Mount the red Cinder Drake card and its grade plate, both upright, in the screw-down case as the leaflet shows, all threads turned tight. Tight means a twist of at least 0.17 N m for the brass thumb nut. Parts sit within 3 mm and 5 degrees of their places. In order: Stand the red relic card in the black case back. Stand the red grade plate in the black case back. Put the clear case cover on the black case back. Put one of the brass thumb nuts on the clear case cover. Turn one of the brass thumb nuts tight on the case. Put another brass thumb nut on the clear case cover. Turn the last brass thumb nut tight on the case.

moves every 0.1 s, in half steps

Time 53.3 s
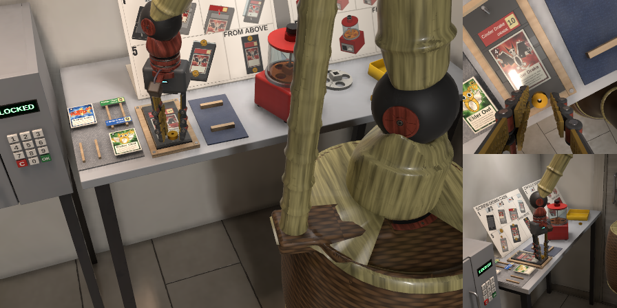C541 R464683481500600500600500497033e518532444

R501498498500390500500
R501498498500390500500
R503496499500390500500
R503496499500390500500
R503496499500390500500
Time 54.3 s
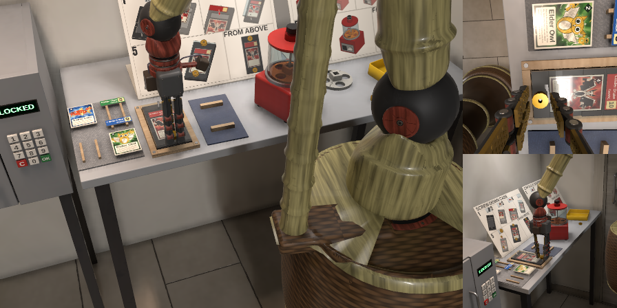C541 R464683481500600501457500590033e518532444

R503496499500390500500
R501496498500390500500
R501498498500390500500
R503496499500390500500
R503496499500390500500
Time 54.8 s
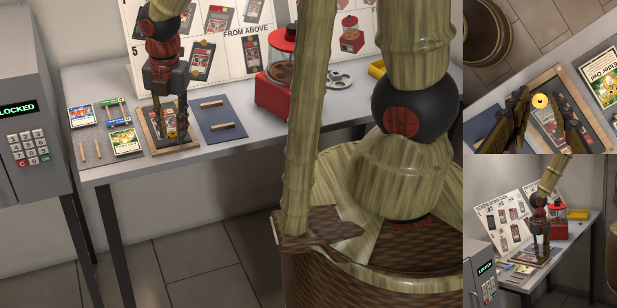C541 R464683481500600501400500509033e518532444

R503496499500390500500
R502498496500390500500
R502496496499398502486
R503496499500434500500
R503496499500474500500
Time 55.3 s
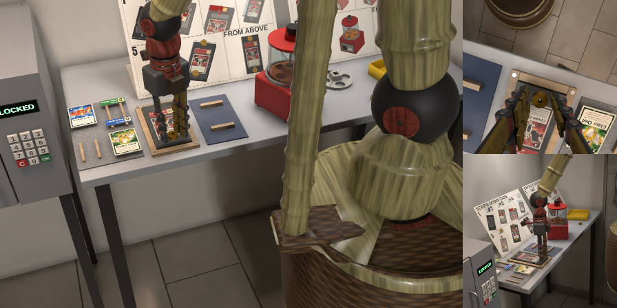C541 R464683481500600501424501435032e518532443

R504498497500494500500
hold
R503496499
hold
hold
hold
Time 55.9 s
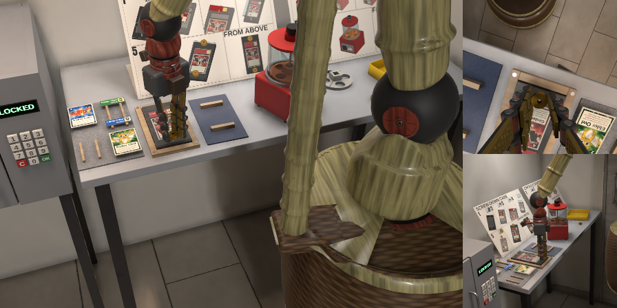C541 R464683481500600501425500434023e518532444

R503496499500546500500
R503496499500590500500
R503496499500608500500
R503496499500610500500
R504496497500610500500
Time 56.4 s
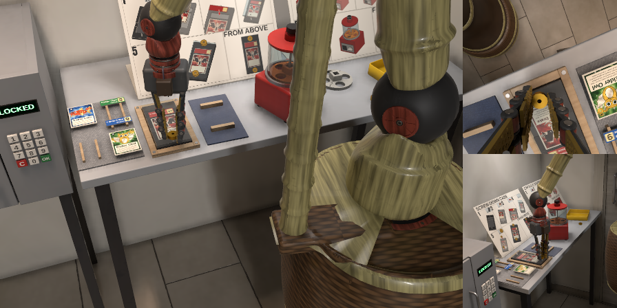C541 R463683481500600500401500511023e518532444

R504496497501610498500
R504496497501610498500
R504496497500610500500
R504496497500610500500
R503496499500610500500
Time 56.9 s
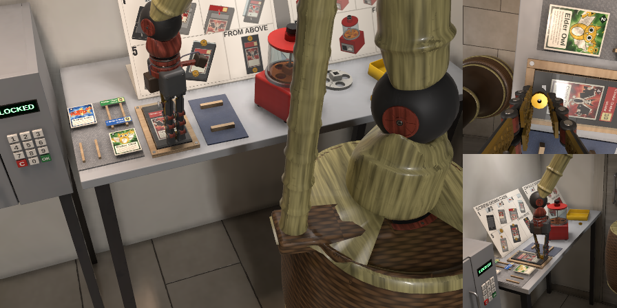C541 R464683481500600500458500591023e518532444

R501496498500608500500
R501496498500608500500
R501496498500610500500
R503496499500610500500
R503496499500610500500
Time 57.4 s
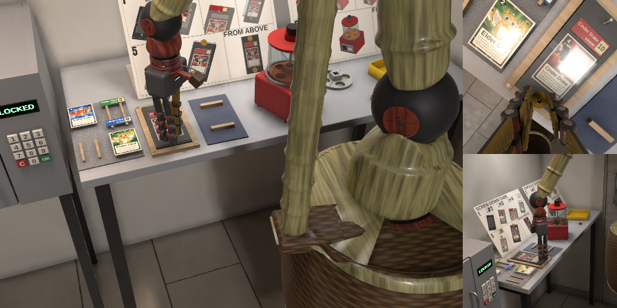C541 R464684481500600500555500583023e518532444

R503496499500610500500
R501496498500610500500
R501496498500610500500
R501496498501610498500
R503496499501610498500
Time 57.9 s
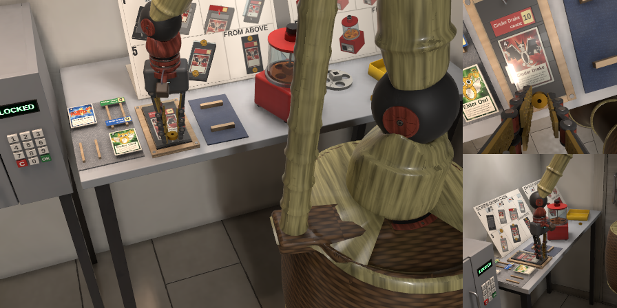C541 R464684481500600500600500496023e518532444

R503496499500608500500
R503498499502608501500
R503498499502610501500
R503498499502610501500
R503498499500610500500
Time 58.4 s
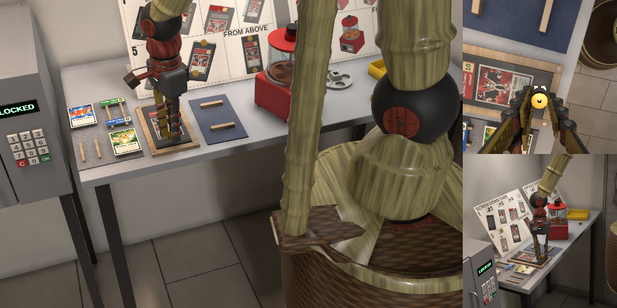C541 R464684481500600500549501413023e518532444

R503498499500610500500
R503498499500610500500
R501498498500602500510
R501498498501568498500
R503498499501530498500
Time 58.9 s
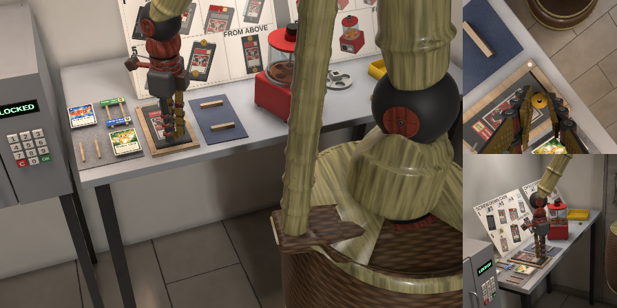C541 R464684481500600500470501405024e518532444

hold
R502496496502502501500
R502494496
hold
hold
hold
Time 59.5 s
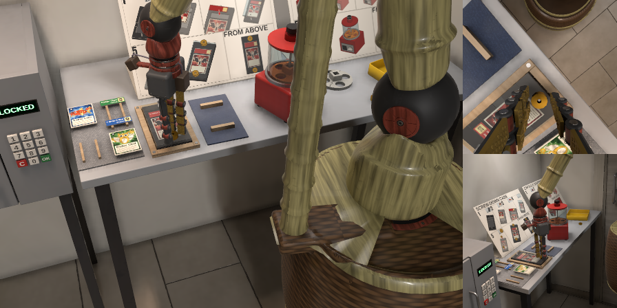C541 R464684481500600501468501405033e518532443

R503498499500454500500
R503496499498408499500
R503496499498390499500
R501496498500390500500
R502496496500390500500
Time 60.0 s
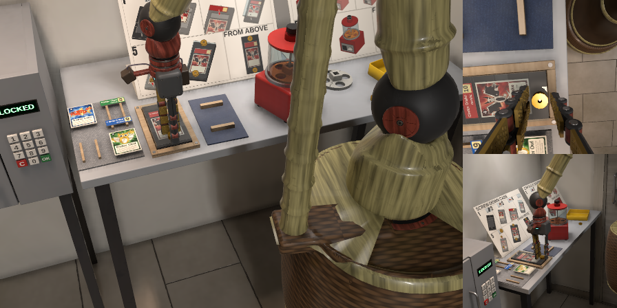C541 R464684481500600501540501409033e518532444

R504496497500390500500
R503496499498390499500
R503496499498390499500
R501496498500390500500
R503496499500392500500
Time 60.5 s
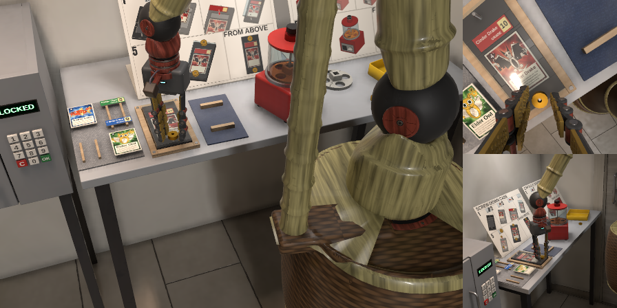C541 R464684481500600501599500487033e518532443

R503496499500392500500
R503496499500390500500
R503498499500390500500
R501498498499390497500
R502496496499390497500
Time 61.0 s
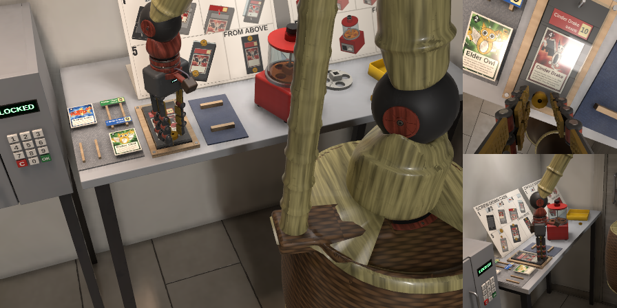C541 R464684481500600501563499578033e518532444

R501496498500390500500
R503496499499390502500
R504496497500390500500
R503496499500390500500
R501496498500390500500
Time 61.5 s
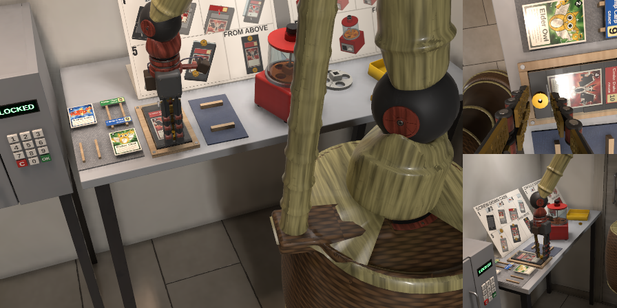C541 R464683481500600501466499594033e518532443

R503496499500390500500
R504496497500390500500
R504496497500390500500
R501496498500390500500
R501496498500392500500
